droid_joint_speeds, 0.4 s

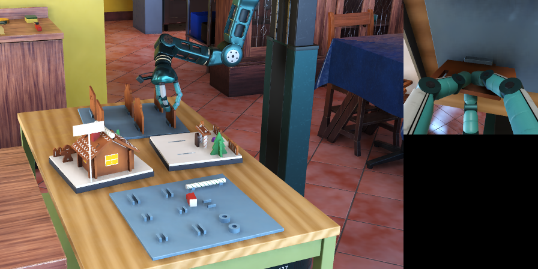R joints 4 7 101 48 -87 131, 443 90 76, -6 26 -96, -57 -80 -18, 5, tips 0 -7 152, 7 4 152, -14 8 152. Torso joints 716. Base. Camera 1156 2061 783, -37 -86 -36, -92 39 2

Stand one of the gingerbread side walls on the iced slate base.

[-0.05, 0.02, 0.20, -0.06, -0.12, 0.08, 1.00, 0.000, 0.009, -0.006, -0.011, -0.008, -0.010, 0.010, -0.008, -0.008, 0.000, 0.000, 0.000, 0.000]
